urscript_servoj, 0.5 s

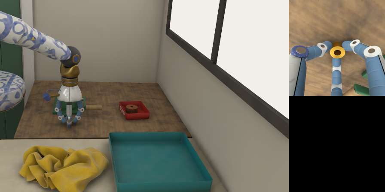R joints 77 66 71 122 -78 63 -53, 415 -150 15, 0 0 -100, 0 100 0, 22, tips 0 -18 146, 17 10 146, -17 9 146. Torso joints 523. Base. Camera 444 -1360 586, 19 92 -35, 98 -17 8
servoj([1.3479, 1.1526, 1.2445, 2.1233, -1.3553, 1.0918, -0.9169])
rq_move(216)
set_thumb([0.000, -0.018, 0.146])
set_index([0.017, 0.010, 0.146])
set_middle([-0.017, 0.009, 0.146])
set_torso([0.523])
set_base([0.000, 0.000, 0.0000])

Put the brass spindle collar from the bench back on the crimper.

servoj([1.3948, 1.0852, 1.3809, 2.1237, -1.2313, 1.1749, -0.9568])
rq_move(243)
set_thumb([0.000, -0.007, 0.142])
set_index([0.004, 0.002, 0.139])
set_middle([-0.004, 0.002, 0.139])
set_torso([0.524])
